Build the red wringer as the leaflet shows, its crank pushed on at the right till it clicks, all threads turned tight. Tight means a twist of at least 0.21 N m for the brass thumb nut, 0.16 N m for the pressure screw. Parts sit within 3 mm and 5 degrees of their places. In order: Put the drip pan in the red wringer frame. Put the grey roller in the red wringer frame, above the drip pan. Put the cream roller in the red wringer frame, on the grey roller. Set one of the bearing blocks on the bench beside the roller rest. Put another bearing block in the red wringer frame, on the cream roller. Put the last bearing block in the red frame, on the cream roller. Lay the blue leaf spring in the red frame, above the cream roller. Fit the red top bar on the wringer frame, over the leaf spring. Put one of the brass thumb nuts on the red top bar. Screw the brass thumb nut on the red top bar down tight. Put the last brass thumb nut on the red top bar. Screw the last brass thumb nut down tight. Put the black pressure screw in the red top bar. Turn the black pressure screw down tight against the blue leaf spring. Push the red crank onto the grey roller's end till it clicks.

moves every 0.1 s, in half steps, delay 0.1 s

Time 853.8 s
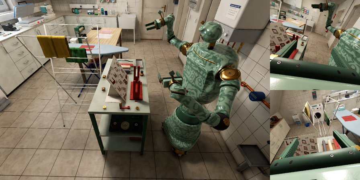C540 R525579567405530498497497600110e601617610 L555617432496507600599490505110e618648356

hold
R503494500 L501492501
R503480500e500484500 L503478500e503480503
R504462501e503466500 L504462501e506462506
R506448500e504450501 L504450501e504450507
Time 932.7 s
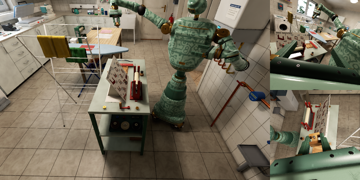C540 R459577572519580443405500469031e516553623 L604587466425507566565490575110e701617463

hold
Re494514503
R500500500e489530506
Re485536505
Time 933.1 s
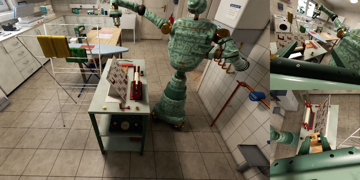C540 R460576572518580443405500469031e515554624 L604587466425507566565490575110e701617463

Re486534500
Re487532499
Re487530496
Re489528495
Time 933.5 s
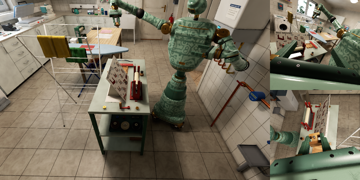C540 R459576572518580443405500469031e513561624 L604587466425507566565490575110e701617463

Re490524493
Re490522493
R503500500
Re493512496
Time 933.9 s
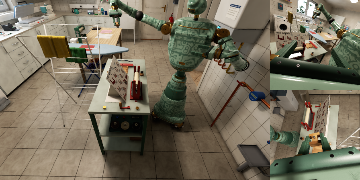C540 R459576572518580443405500469031e510567623 L604587466425507566565490575110e701617463

hold
hold
hold
hold
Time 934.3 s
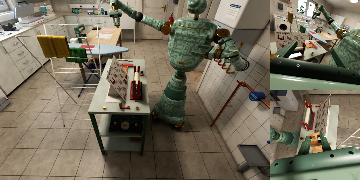C540 R459576571518580443405500469031e510568622 L604587466425507566565490575110e701617463

R498524484
R495550465
R493570449499502499500
R493580441
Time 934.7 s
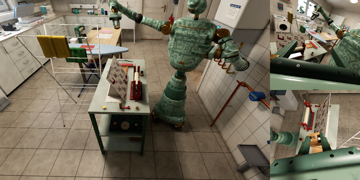C540 R459584567518580443405500469031e509571622 L604587466425507566565490575110e701617463

R499588441494504500500
R504590443493506502500
R515594453490512499500
R526596461486516497500
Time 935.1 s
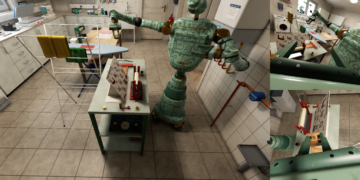C540 R459603554517579441404500472031e508580623 L604587466425507566565490575110e701617463

R542592474482520499500e532626545
R553588487480524498500e551642546
R559584501479528496500e570644545
R560582510479528496500
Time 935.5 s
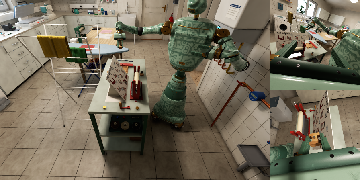C540 R467623550507570429401498489031e515605632 L604587466425507566565490575110e701617463

R556582520480528498500
R553584526482526499500
R550584531484524499500
R548586537487522499500
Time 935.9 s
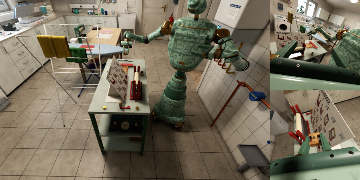C540 R479641555491559420401499510031e535631639 L604587466425507566565490575110e701617463

R540588539489520500500
R536592540490516499500e607554498
R531594540493512499500
R526598539494510500500
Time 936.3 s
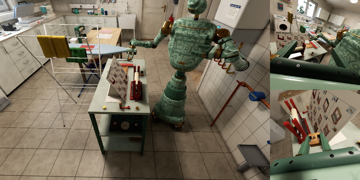C540 R487660563480552417403500524031e559645640 L604587466425507566565490575110e701617463

R521600539
R518602539500502500500
R516602538e531514485
R515600534
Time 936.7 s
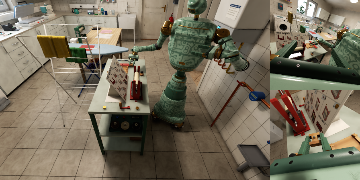C540 R491681571476550417404500527031e572649639 L604587466425507566565490575110e701617463

R512588525
R507572518
R503542511
R502514504
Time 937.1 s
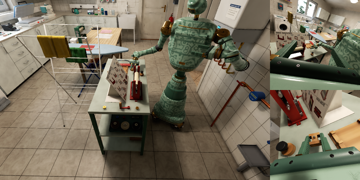C540 R493698576476550417404500527031e575652635 L604587466425507566565490575110e701617463

hold
hold
R497510500
R496522502
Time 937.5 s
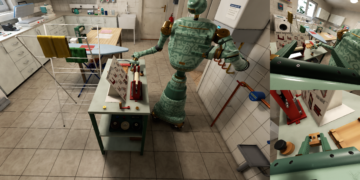C540 R493699577476551417404500528031e575652634 L604587466425507566565490575110e701617463

R493530502503500500500
R494530500
R497524500
R500514500
